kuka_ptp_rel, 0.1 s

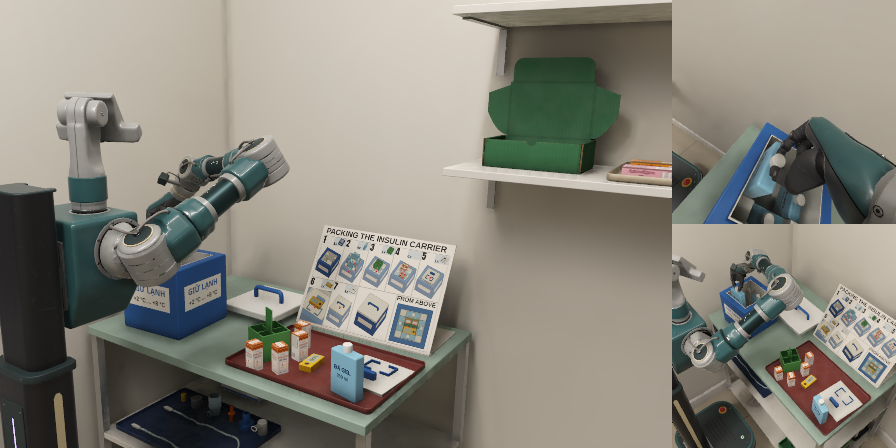R joints 120 11 -107 96 -38 48 154, 394 185 257, -16 -4 -99, -8 100 -2, 8, tips 19 30 124, 19 60 126, 7 45 63, -10 43 56, -22 41 51. Torso joints 625. Base. Camera -716 -1089 677, 83 52 -22, 54 -84 2

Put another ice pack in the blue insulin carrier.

GRIP(0.0)
